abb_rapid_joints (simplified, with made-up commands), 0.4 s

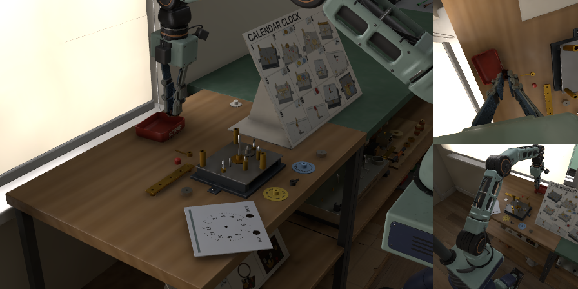R joints -10 50 -17 59 11 66 86, 696 7 100, 10 -4 -99, -99 0 -10, 13. Torso joints 276. Base. Camera -146 1007 671, 51 -72 -46, -82 -58 0
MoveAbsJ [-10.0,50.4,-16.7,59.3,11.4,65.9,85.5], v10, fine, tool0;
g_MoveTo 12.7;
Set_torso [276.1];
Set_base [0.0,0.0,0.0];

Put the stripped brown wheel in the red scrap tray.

MoveAbsJ [-6.0,61.7,-16.3,40.9,12.2,70.7,85.8], v200, fine, tool0;
g_MoveTo 0.4;
